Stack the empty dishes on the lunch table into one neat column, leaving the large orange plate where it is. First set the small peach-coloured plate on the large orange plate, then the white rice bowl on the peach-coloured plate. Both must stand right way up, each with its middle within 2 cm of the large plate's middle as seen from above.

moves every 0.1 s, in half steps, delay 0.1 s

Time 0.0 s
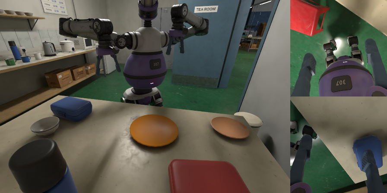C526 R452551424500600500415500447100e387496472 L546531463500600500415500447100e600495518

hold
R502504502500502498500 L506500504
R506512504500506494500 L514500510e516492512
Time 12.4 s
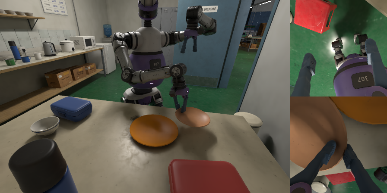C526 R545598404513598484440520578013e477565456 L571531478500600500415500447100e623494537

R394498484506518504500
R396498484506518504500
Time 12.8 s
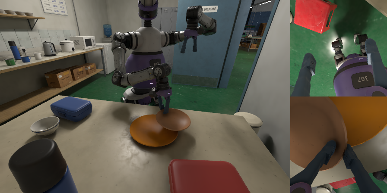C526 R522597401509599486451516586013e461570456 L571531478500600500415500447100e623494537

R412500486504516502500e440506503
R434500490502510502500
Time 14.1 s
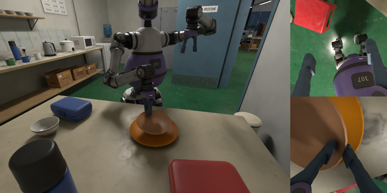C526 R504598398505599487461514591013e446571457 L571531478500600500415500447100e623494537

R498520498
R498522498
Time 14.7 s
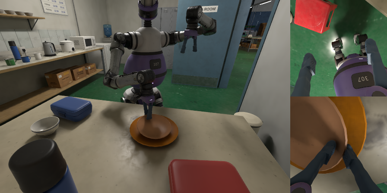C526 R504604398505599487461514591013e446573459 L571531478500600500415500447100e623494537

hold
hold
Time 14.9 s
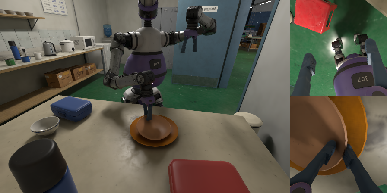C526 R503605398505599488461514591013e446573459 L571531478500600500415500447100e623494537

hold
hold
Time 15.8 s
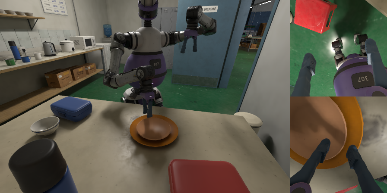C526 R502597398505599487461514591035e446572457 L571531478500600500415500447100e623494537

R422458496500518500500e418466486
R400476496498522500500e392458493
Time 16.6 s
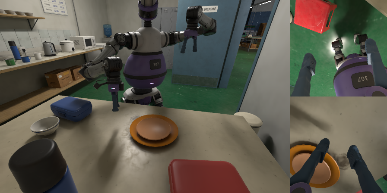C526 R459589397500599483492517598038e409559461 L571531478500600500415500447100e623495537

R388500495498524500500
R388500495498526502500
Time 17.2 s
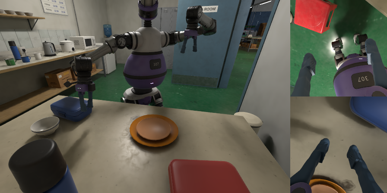C526 R423588396496598481520519596038e390550475 L571531478500600500415500447100e623495537

R396506496500524502500
R400510498498522502500
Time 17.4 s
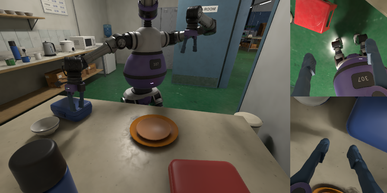C526 R411589396494598482529519594038e387550479 L571531478500600500415500447100e623495537

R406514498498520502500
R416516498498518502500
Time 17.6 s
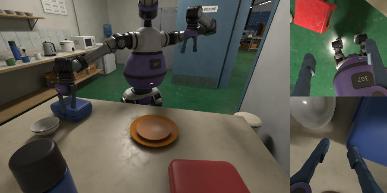C526 R400590396493598481536520591038e386551482 L571531478500600500415500447100e623495537

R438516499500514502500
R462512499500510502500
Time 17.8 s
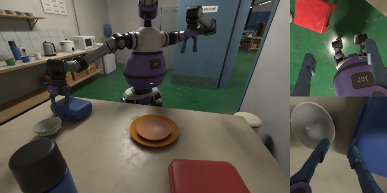C526 R391591396491598481542521588038e386552484 L571531478500600500415500447100e623495537

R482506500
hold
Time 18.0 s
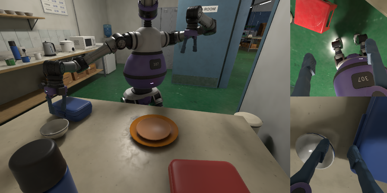C526 R388592396491598481545521587038e386553484 L571531478500600500415500447100e623495537

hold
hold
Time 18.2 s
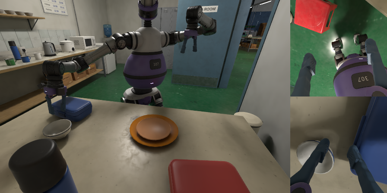C526 R388593396490598481545521587038e386553485 L571531478500600500415500447100e623495537

hold
R510496496500498500500
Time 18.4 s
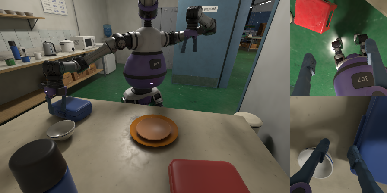C526 R388593396490598481545521587038e386553485 L571531478500600500415500447100e623494537

R522492493500496500500e498488490
R540492487500492500500
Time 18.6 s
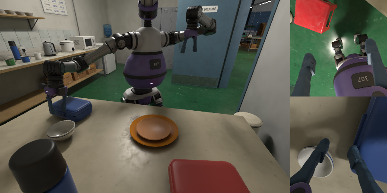C526 R389592395490598481544521587038e386553484 L571531478500600500415500447100e623494537

R554496483500488500500
R559502479500486500500
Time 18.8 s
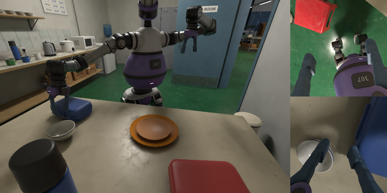C526 R394591394491598481541521589038e386551482 L571531478500600500415500447100e623495537

R556508481500488498500
R542510487500492498500
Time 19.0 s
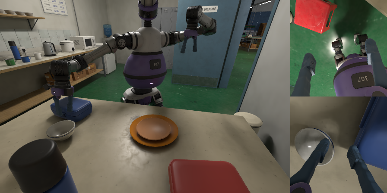C526 R401592391491598481536521591038e387550480 L571531478500600500415500447100e623495537

R524506493500494500500
R510504496
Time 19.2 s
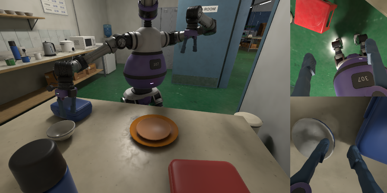C526 R405593390492598481534521592038e388550478 L571531478500600500415500447100e623495537

hold
hold
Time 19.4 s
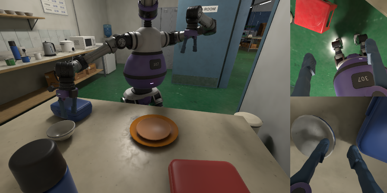C526 R406593390492598481533521592038e388550477 L571531478500600500415500447100e623495537

R500500500
hold
R504504494
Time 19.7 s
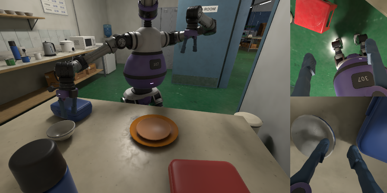C526 R406593390492598481533521592038e388550477 L571531478500600500415500447100e623495537

R506510488500498498500
R508518482500496498500
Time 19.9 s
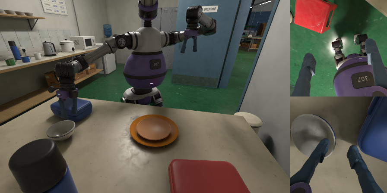C526 R406594389493598481533521592038e389550476 L571531478500600500415500447100e623495537

R511524478500496500500
R508530480
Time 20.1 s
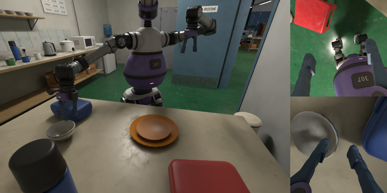C526 R407596387494598481531520593038e390550475 L571531478500600500415500447100e623495537

R504534486498498500500
R502530492
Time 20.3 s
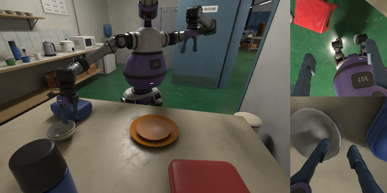C526 R408600385493598481531520593038e392551473 L571531478500600500415500447100e623495537

R500522494
R498516496
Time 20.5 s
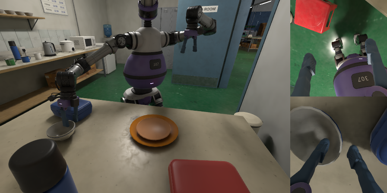C526 R408603384494598480530521593038e393553473 L571531478500600500415500447100e623495537

R500510498
R500506500
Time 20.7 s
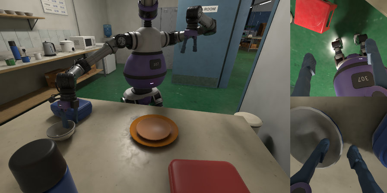C526 R408604383494598480530521593038e394554473 L571531478500600500415500447100e623495537

R500502500
hold
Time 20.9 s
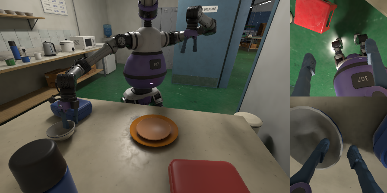C526 R408605383494598480530521593038e394554473 L571531478500600500415500447100e623495537

R500500500500500500462
hold
hold
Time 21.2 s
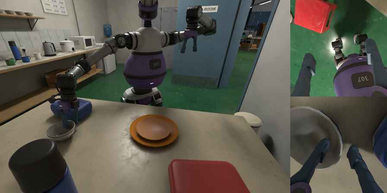C526 R408605383494598480530521593038e394554473 L571531478500600500415500447100e623495537

hold
hold
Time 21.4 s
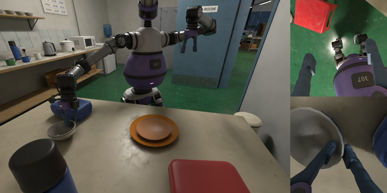C526 R408605383494598480530521593009e394554473 L571531478500600500415500447100e623495537

hold
R500496500
R500492500
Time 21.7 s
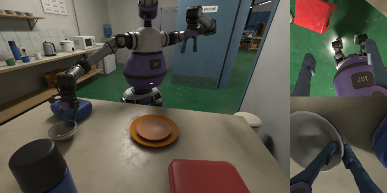C526 R408605383494598480530521593008e394554473 L571531478500600500415500447100e623495537

R500484500
R500472502e490482500
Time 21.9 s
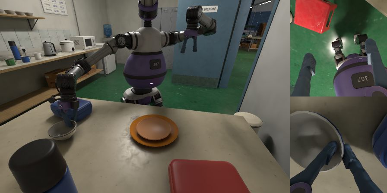C526 R408604384494598480530521593008e394554473 L571531478500600500415500447100e623495537

R502462504
R502456506
